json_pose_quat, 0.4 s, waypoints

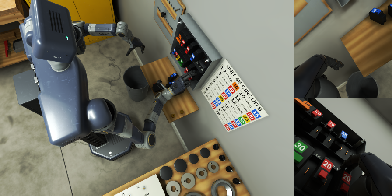R 635 -122 1127, 100 -3 0, 0 -1 100, 68, tips 15 8 124, 24 90 125, 6 90 125, -10 43 56, -22 42 51. L 429 258 1028, -21 0 -98, -98 3 21, 96, tips 15 12 123, 23 -104 125, 6 -106 125, -10 -40 66, -22 -39 59. Base. Camera 141 -443 1989, 20 34 -92, 90 -44 3
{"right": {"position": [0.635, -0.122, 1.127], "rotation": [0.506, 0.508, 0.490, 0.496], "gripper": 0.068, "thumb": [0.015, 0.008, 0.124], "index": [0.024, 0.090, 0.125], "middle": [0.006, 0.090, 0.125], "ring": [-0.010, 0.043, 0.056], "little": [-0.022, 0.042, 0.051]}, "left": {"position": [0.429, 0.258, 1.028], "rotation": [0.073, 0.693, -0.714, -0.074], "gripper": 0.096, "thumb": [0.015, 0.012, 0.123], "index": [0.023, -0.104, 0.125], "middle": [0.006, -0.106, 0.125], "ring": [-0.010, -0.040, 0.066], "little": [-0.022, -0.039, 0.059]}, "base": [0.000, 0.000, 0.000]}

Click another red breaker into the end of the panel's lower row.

{"right": {"position": [0.650, -0.125, 1.128], "rotation": [0.507, 0.508, 0.490, 0.495], "gripper": 0.053, "thumb": [0.022, 0.072, 0.095], "index": [0.022, 0.054, 0.120], "middle": [0.005, 0.057, 0.116]}, "left": {"position": [0.430, 0.258, 1.027], "rotation": [0.074, 0.692, -0.714, -0.075], "index": [0.023, -0.106, 0.125], "middle": [0.006, -0.107, 0.125], "little": [-0.021, -0.039, 0.059]}}
